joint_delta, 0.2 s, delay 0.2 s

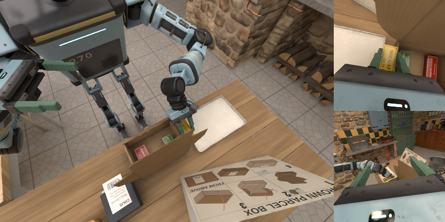R joints 72 31 -13 137 -109 66 8, 437 -91 1243, 50 86 -7, 86 -50 10, 110. L joints 83 42 -69 110 -145 78 61, 584 189 894, 61 -2 -79, -4 -100 -1, 37. Torso joints 429. Camera 747 -5 1508, -42 24 -88, 53 85 -2

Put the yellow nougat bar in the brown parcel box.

R501500500500501500501500 L531350467431459563558491
